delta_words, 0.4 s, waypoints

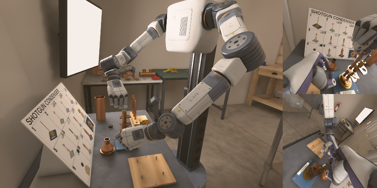R -77 285 623, 4 100 -4, 40 -6 -91, 0, tips 17 34 106, 19 54 108, 7 45 63, -10 43 56, -22 42 50. L -55 369 552, -30 64 70, 92 0 39, 11, tips 18 -28 107, 18 -66 108, 6 -43 74, -10 -40 66, -21 -39 59. Base. Camera 464, 1 31 95, 100 -3 0

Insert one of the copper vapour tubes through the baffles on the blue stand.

R down 4 tipaway 0 close 1t500505497i501493496r500500500l500500500 L right 0 open 1t500500500i500500500m500500500r500500500l500500499 B500500500
